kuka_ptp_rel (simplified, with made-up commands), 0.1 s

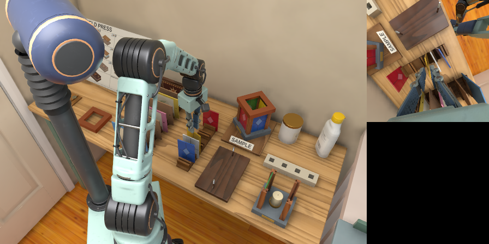R joints -69 27 -11 106 6 47 110, 262 412 977, 1 0 -100, -82 -58 0, 16. Torso joints 394. Base. Camera 117 -354 1846, 9 67 -73, 98 -17 -3

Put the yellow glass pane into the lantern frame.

PTP_REL {A1 0.04, A2 0.42, A3 0.08, A4 0.12, A5 0.10, A6 -0.53, A7 -0.04}
